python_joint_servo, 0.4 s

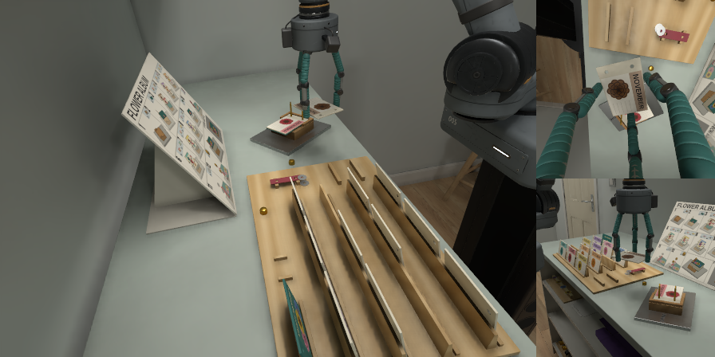R joints -28 84 22 104 -17 64 -34, 391 -216 137, 0 0 -100, 64 76 0, 87. Torso joints 747. Camera 606 514 461, -9 -81 -58, -98 17 -9
arm.servo_j([-0.487, 1.474, 0.375, 1.816, -0.299, 1.116, -0.591])
arm.gripper.move(0.087)
torso.move(0.747)

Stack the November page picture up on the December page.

arm.servo_j([-0.333, 1.323, 0.434, 1.716, -0.317, 1.159, -1.286])
arm.gripper.move(0.076)
